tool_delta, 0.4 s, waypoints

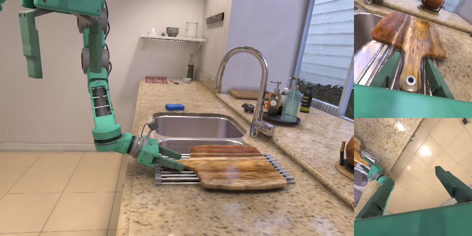R -182 53 418, 0 100 0, -52 0 -86, 104. L 36 368 699, 93 35 12, 13 0 -99, 60. Base. Camera 610, 2 30 95, 100 -6 0

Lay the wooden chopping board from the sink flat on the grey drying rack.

R500500500 L537501454500500499500 B500500500
